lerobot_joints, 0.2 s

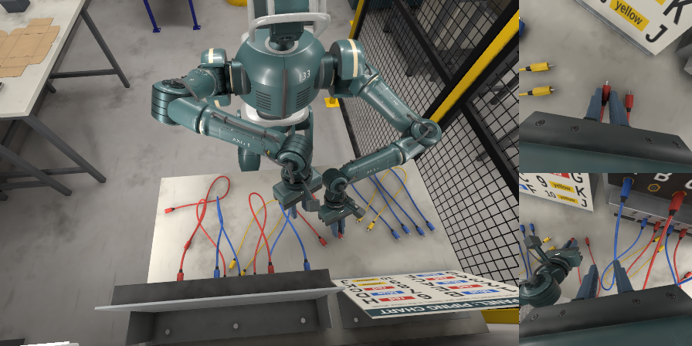R joints 122 14 -108 83 114 -74 37, 509 -1 252, 22 12 -97, 47 -89 0, 28. L joints 79 37 -93 108 48 -85 98, 515 153 38, 48 16 -86, 37 -93 4, 14. Torso joints 383. Base. Camera 750 -108 887, -49 1 -87, 7 100 -2
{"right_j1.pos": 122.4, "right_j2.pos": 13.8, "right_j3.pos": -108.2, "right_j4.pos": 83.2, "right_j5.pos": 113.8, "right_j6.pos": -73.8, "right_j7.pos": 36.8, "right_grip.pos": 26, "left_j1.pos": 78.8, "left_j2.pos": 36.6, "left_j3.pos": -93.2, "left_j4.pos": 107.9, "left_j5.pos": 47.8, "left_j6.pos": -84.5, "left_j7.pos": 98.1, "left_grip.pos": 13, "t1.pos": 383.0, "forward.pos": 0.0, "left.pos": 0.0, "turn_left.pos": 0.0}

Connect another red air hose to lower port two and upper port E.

{"right_j1.pos": 124.7, "right_j2.pos": 13.7, "right_j3.pos": -109.8, "right_j4.pos": 94.6, "right_j5.pos": 112.9, "right_j6.pos": -68.5, "right_j7.pos": 46.4, "right_grip.pos": 26, "left_j1.pos": 80.4, "left_j2.pos": 45.6, "left_j3.pos": -90.1, "left_j4.pos": 118.9, "left_j5.pos": 48.6, "left_j6.pos": -85.3, "left_j7.pos": 109.2, "left_grip.pos": 0, "t1.pos": 382.8, "forward.pos": -0.1, "left.pos": 0.0, "turn_left.pos": 0.0}
